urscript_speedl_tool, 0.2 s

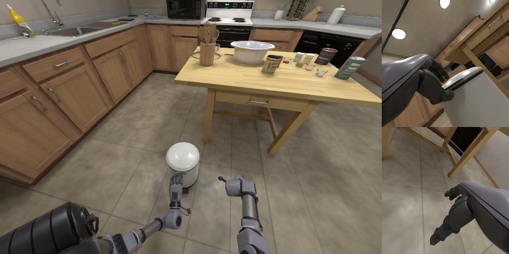R 275 842 295, 0 100 0, 74 0 67, 96, tips 15 -12 123, 26 105 124, 5 106 125, -16 106 122, -40 102 103. L -68 835 333, 4 42 90, -2 91 -42, 31, tips 15 -24 124, 23 -70 125, 5 -70 125, -13 -70 122, -33 -71 109. Base. Head 48 46. Camera 1196, 0 72 69, 100 0 0

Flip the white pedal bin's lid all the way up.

speedl(in_tool([0.000, 0.000, 0.000, 0.00, 0.00, 0.00]), a=5) # right
rq_move(0) # right
set_thumb([0.000, 0.000, 0.000]) # right
set_index([0.000, 0.000, 0.000]) # right
set_middle([0.000, 0.000, 0.000]) # right
set_ring([0.000, 0.000, 0.000]) # right
set_little([0.000, 0.000, 0.000]) # right
speedl(in_tool([0.002, -0.023, 0.033, 0.00, 0.00, 0.00]), a=5) # left
rq_move(171) # left
set_thumb([0.000, 0.000, 0.000]) # left
set_index([0.000, 0.000, 0.000]) # left
set_middle([0.000, 0.000, 0.000]) # left
set_ring([0.000, 0.000, 0.000]) # left
set_little([0.000, 0.000, 0.000]) # left
set_base([0.000, 0.000, 0.00])
set_head([0.00, 0.00])
